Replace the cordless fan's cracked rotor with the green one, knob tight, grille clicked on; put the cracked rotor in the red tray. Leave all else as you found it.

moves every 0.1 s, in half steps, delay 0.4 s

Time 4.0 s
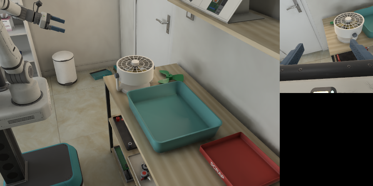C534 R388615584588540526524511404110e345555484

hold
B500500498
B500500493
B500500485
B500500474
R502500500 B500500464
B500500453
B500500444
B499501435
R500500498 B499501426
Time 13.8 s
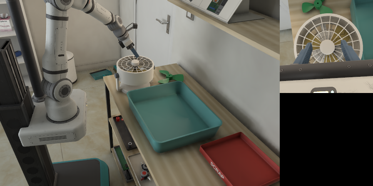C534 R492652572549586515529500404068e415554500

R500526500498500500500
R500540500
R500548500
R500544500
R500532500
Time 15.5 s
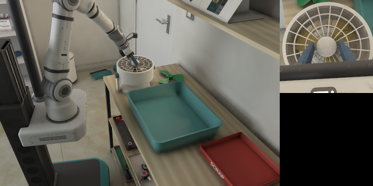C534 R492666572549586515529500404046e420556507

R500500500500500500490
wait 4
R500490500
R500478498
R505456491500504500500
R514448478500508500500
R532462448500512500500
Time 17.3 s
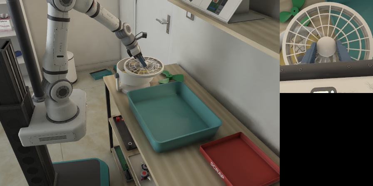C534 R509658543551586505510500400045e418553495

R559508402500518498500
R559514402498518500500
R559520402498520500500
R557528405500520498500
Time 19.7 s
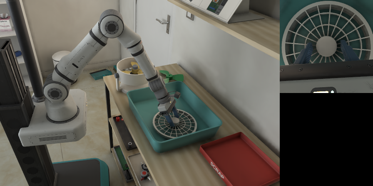C534 R545705481545586476454500411066e468577489

R497434504502506502500
R491420511507510507500
R481412528509516511500
R469412546512518513500
R459424565514518512500
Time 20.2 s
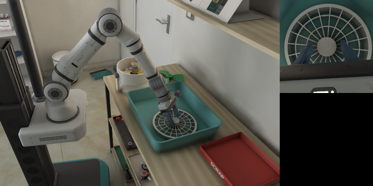C534 R545699481545586476453500412063e463573489

R451438578514518512500
R446454587512520513500
R442464592512518513500
R443474593512518513500
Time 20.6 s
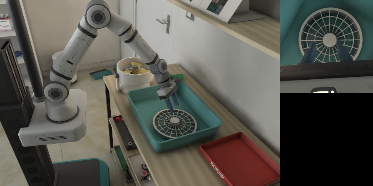C534 R539679491535591478442503419048e450565491

R441482596511516511500
R441488598509516511500
R439490596509516511500
R441492596511516511500
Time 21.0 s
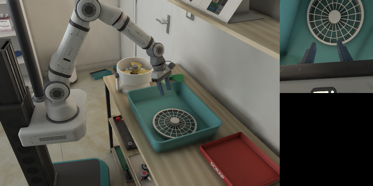C534 R527670510524596483431504428048e442561496

R441492598511516511500
R441492598509516511500
R441492598509514511500
R441492598509514511500
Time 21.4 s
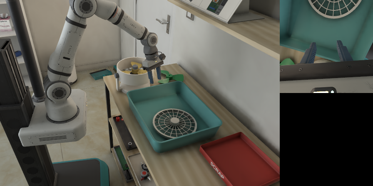C534 R515668531515598488423504436048e437560501

R441492598511516509500
R444494591509516509500
R449494581509514509500
R463496561507510507500
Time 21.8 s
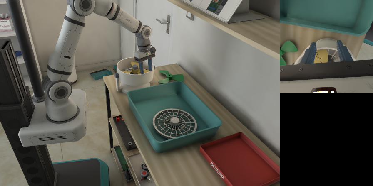C534 R504666549508599493417502444048e434561507

R476498539504506503500
R488500520
hold
R500500500500500502500
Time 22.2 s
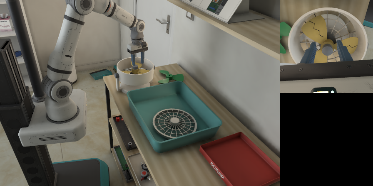C534 R493664568502600499412501453048e433562513

hold
hold
R500516502
R500532502
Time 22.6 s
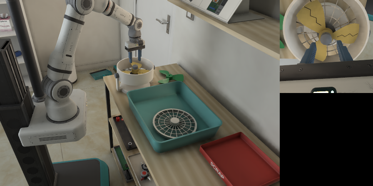C534 R490664572500600500411500454048e433562514

R500542500
R500542500
R500532500
R500522500
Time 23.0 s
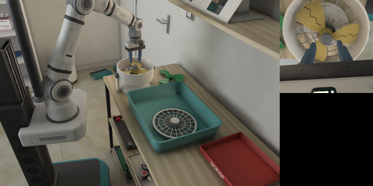C534 R491666572500600500411500454048e434563515

R500512500
hold
hold
R500498500500500500460
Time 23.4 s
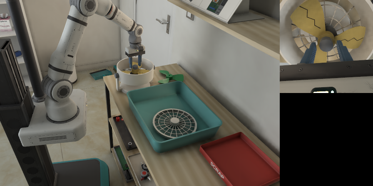C534 R491674572500600500411499454048e436565517

R500498500500500500460
R500498500500500500460
hold
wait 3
R500500500500500500460
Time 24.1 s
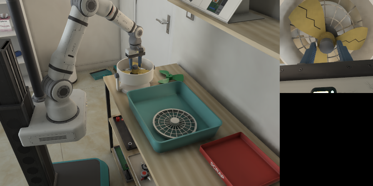C534 R491675572500600500411500454048e436565517

R500500500
hold
hold
hold
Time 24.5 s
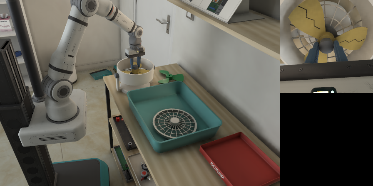C534 R491675572500600500411500454033e436565517

R500500500500454500500
R500500500500408500500
R500500500500388500500
R500498500500392500500
R500498500500418500500
R500498500500446500500
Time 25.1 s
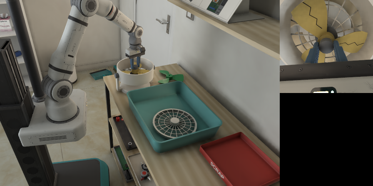C534 R491675572500600500430499428033e436565517

R500498500500460500500
R500498500500464500500
R500498500500464500500
R500498500500458500500
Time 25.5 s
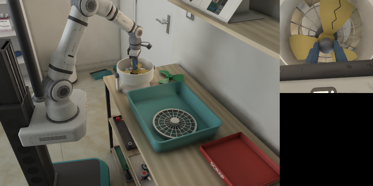C534 R491675572500600500485500401033e436565517

R500498500500432498500
R500498500500412498500
R500498500500438500500
hold
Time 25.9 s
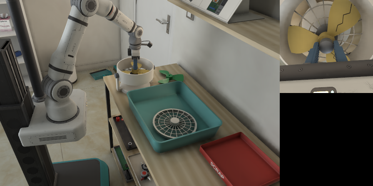C534 R491675572500600500514500401033e436565517

R500498500500496500500
hold
hold
R500498500500500500510
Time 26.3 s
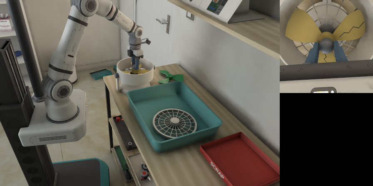C534 R491675572500600500553500415033e436565517

R500498500500500500508
hold
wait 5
R500500500500508500500
R500500500500548500500
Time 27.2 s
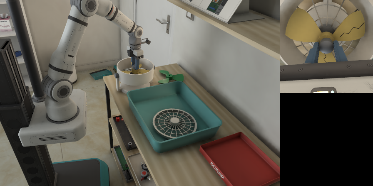C534 R491675572500600500554500416035e436565517

R500500500500588500500
R500500500500608500500
R500500500500612500500
R500500500500612500500
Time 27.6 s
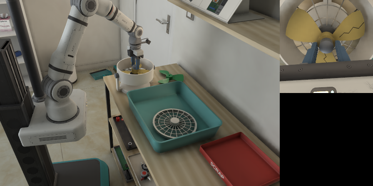C534 R491675572500600500548500413041e436565517

R500500498500612500500
R500498498500612500500
R500498500502612500500
R500500500502612500500
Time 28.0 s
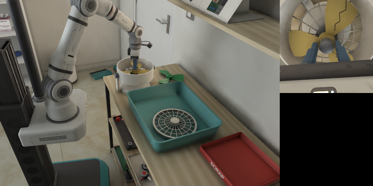C534 R491675572500600500462500408041e436565517

R498500500500612500500
R498500500500612502500
R500500500500612502500
R502500500500614500500
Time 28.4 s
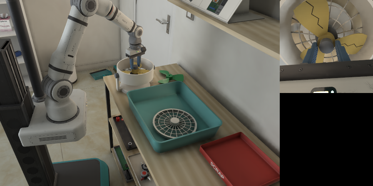C534 R491675572500600500410500456041e436564517

R500500500500612500500
R498500500500612500500
R500500500500612500500
R500500500502612500500
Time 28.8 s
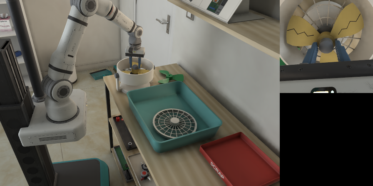C534 R491675572500600500407500538041e436565517

R500500500502612500500
R500498498500612500500
R500500500500612500500
R500500500502612500500
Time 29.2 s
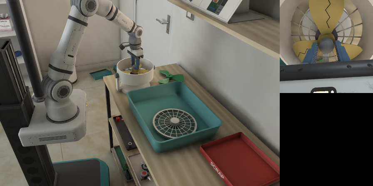C534 R491675572500600500466500594041e436565517

R500500500502612500500
R500500500500612502500
R500500500500612502500
R500500500500614500500
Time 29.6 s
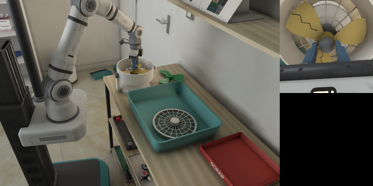C534 R491675572500600500555500583041e436565517

R498498500500614498500
R498500500500612500500
R500500500502604500500
R502500500502566500500
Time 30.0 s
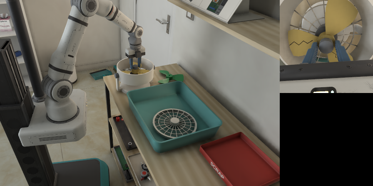C534 R491675572499600500597501525041e436565517

R500500500500524500500
hold
R500500500500500500460
hold
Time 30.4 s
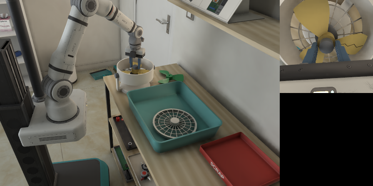C534 R491675572500600500587500450041e436565517

hold
hold
hold
hold
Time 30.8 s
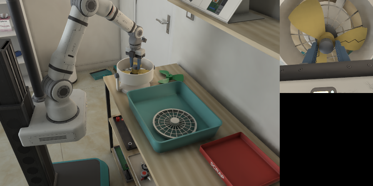C534 R491675572500600500584500446041e436565517

R500498500500492500500
R500498500500452500500
R500498500500412500500
R500498500500392498500
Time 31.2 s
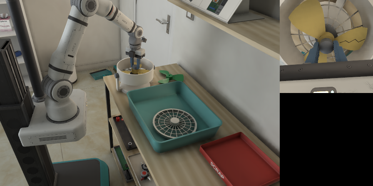C534 R491675572500600500584500446032e436565517

R500498500500388498500
R500498500498388498500
R500498500500388498500
R500498500500388500500
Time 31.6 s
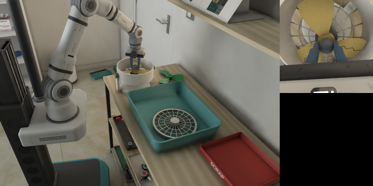C534 R491675572500600500600500497032e436565517

R500498500500388500500
R500498500500388498500
R500498500500388498500
R500498500500386500500
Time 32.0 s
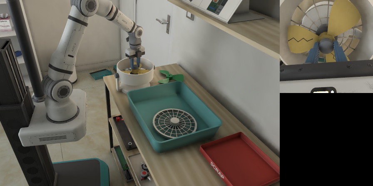C534 R491675572500600500561500579032e436565517

R500498500500386500500
R500498500500388498500
R500498500500388498500
R500496500500388500500
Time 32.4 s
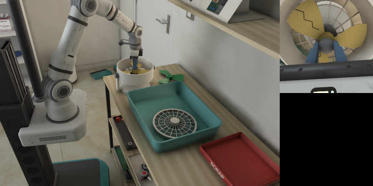C534 R491675572500600500493500600032e436565517

R500496500500388500500
R500496500500388498500
R500496500500388498500
R500496500500388498500
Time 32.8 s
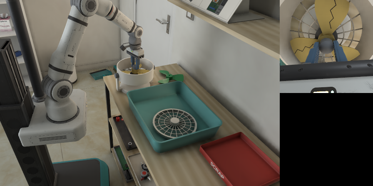C534 R491675572500600500421500562032e436565517

R500496500500388498500
R500496500500386498500
R500496500500386498500
R500496500500388498500
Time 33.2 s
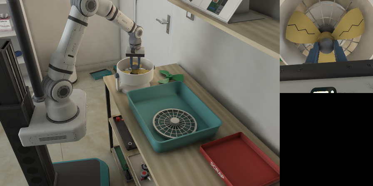C534 R491675572500600500401500483032e436565517

R500496500500388498500
R500496500500388498500
R500496500500388498500
R500496500500388498500
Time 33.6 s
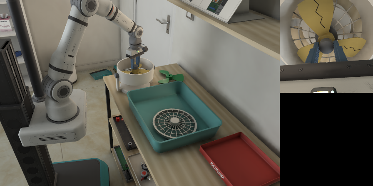C534 R491675572499600500447500415032e436565517

R500496500500394500500
R500496500500434500500
R500496500500476500500
hold
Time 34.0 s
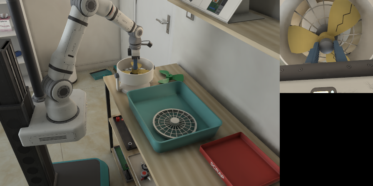C534 R491675572500600500527500404032e436565517

hold
R500496500500500500510
R500496500500500500509
hold
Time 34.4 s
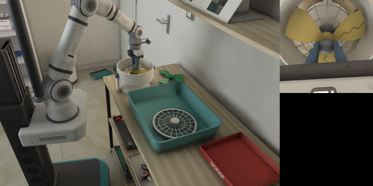C534 R491675572500600500554500416032e436565517

hold
R500500498500508500500
R500500498500546500500
R500500500500588500500
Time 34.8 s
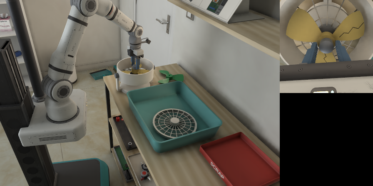C534 R491674572500600500554500416042e436565517

R500500500500608500500
R498500500500612500500
R498500500500612500500
R500500500500612500500
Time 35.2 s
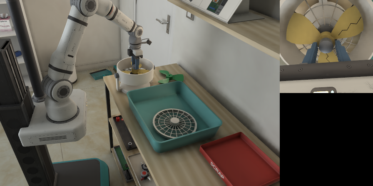C534 R491674572500600500523500403041e436565517

R500500500500612500500
R500500500500614500500
R500500500500614500500
R500500500500612500500
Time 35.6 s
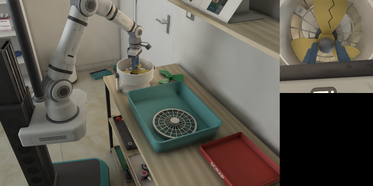C534 R491674572500600500444500417041e436565517

R500500500502612500500
R500500500502612500500
R500498498500612500500
R500500500500612500500
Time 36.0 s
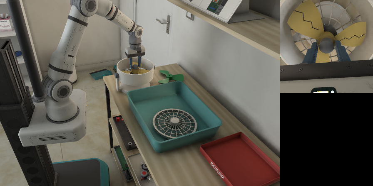C534 R491674572500600500401500487041e436565517

R500500500500612500500
R500500500500612502500
R500500500502612502500
R500500500502612500500
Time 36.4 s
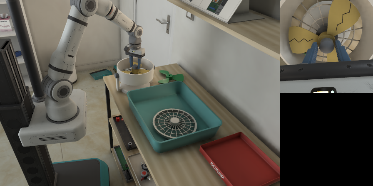C534 R491674572500600500424500564041e436564517

R498498500500612500500
R498500500500612500500
R500500500500612500500
R500500500500612500500
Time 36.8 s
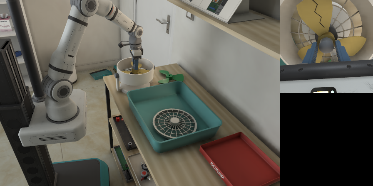C534 R491675572500600500496500600041e436565517

R500500500502612500500
R500500500502612500500
R500498498500612500500
R500500500500612500500
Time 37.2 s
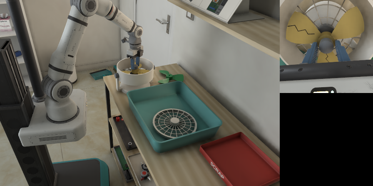C534 R491675572500600499572500570041e436565517

R500500500500614500500
R500500500502606500500
R500500500502566500500
R500500500500524500500
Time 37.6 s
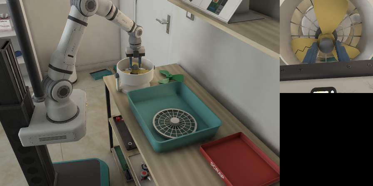C534 R491675572500600500600500494041e436565517

hold
R500500500500498500460
hold
R500498500500500500500
